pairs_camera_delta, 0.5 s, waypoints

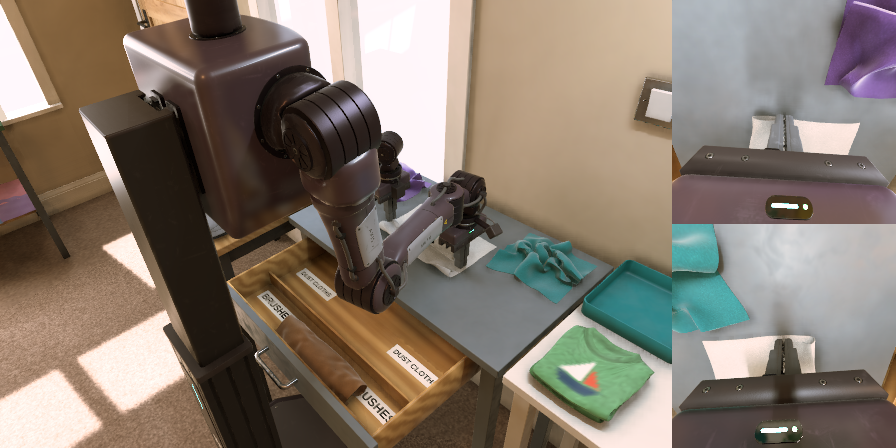R 298 90 1164, 10 79 60, -78 44 -45, 2. L 151 -24 1342, 11 80 59, 78 -43 45, 2. Base. Camera 1613, -10 -80 -59

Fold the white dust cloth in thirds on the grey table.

R: position x=+0 y=+0 z=+0 rotation rx=-0.1 ry=+0.0 rz=+0.0 grip=+14 | L: position x=+0 y=+0 z=+0 rotation rx=+0.3 ry=+0.1 rz=-0.1 grip=+14 | base forward=+0 left=+0 turn_left=+0.0
